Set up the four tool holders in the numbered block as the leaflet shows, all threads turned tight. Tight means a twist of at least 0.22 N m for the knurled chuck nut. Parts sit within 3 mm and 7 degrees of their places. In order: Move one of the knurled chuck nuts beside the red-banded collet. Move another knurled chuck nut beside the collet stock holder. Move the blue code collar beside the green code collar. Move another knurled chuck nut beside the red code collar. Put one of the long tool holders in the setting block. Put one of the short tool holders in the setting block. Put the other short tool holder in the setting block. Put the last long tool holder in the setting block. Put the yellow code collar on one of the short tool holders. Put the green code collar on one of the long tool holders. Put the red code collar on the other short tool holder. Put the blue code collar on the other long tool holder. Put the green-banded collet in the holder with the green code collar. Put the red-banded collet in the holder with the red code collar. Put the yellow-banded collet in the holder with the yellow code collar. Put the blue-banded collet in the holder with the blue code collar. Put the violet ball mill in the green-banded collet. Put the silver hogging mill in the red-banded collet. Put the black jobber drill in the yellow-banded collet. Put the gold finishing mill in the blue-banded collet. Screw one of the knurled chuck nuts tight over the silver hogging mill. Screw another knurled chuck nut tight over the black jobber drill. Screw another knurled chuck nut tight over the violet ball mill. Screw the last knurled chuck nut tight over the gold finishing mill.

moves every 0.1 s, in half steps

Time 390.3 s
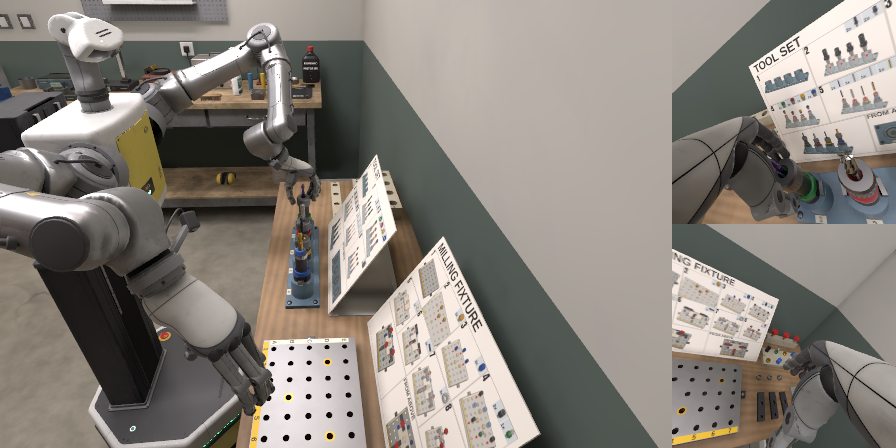C533 R461611329500600500587500450104t509490633i525612635m507613635r489613631e355536336 L470646507500600499413500450048t513481634i525417635m506417636r488417631e441547566

hold
L498498500500502500500t500497501i500503500m500504500r500504500
Lt501494501i500507500m500508500r500507500
L498498502500504500500t501491500i500510500m500510500r500510500
L498498502500508500500t502489500i500511500m500511500r500511500
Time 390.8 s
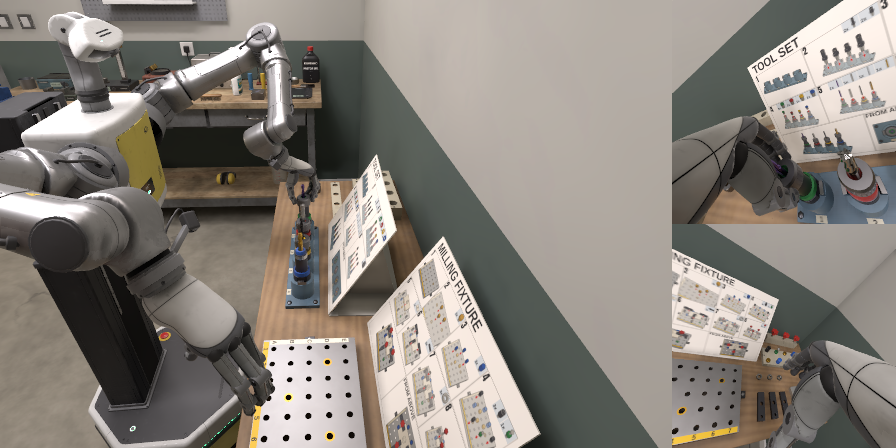C533 R461611329500600500587500450104t509490633i525612635m507613635r489613631e355536336 L470646507500600500412500453036t514476634i525423636m506423636r489425631e440547566

L496498501500532500500t500495499i500502499m500502499r500504500
L496500501500556500500t501483495i499508497m500504497
L496500501498570500500t503472490i498514495m500507496
L498498502498572500500t503471490i498518495m500509497
L497498504500572500500t502472491i498518496m501512497r500501500e462494556
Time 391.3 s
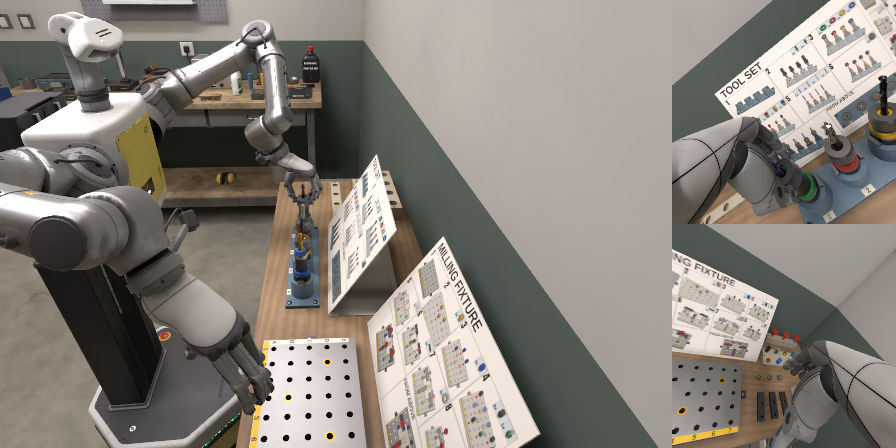C533 R461611329500600500587500450104t509490633i525612635m507613635r489613631e355536336 L470646506499600500400499503033t515472633i524424635m505422636r488428631e434546577

L499498504500574500500t502473491i499518495m501513496
L499498506498574500500t502473491
L501498508498570500500t502473491i499514496m501515495e468486531
L502498513498544500500t501474491i499511497r501506498e482486511
L506498513498518500500t502474491i498509497m500513496r501506498
